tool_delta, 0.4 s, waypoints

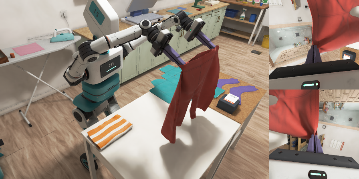R 228 402 762, 64 42 -65, 30 -91 -29, 3. L 441 403 973, 64 42 -64, -29 91 30, 3. Base. Camera 1099, 2 59 81, 100 -3 0

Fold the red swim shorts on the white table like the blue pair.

R500505513495500500499 L500495514505500500501 B500500500
